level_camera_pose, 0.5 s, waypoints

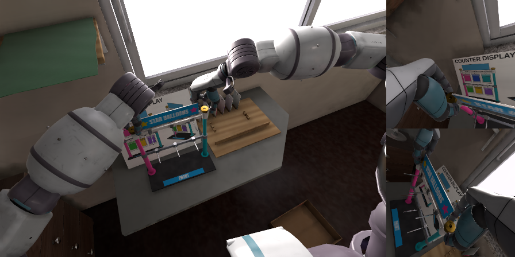R 17 525 538, 2 100 1, -88 1 47, 16, tips 18 32 153, 23 82 155, 9 54 87. L -248 523 442, 1 100 1, 86 0 -51, 14, tips 24 -32 153, 24 -81 154, 9 -54 88. Base. Camera 865, -4 77 64, 100 5 0
R504631385502600501412501547016t500500500i500500500m500500500 L438631361501600501586500449014t500500500i500500500m500500500 B500500500

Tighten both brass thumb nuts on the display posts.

R504631385500600500412500548000t504513498i502487498m500500503 L438631360500600500585500447000t499486497i501511497m500499501 B500500499
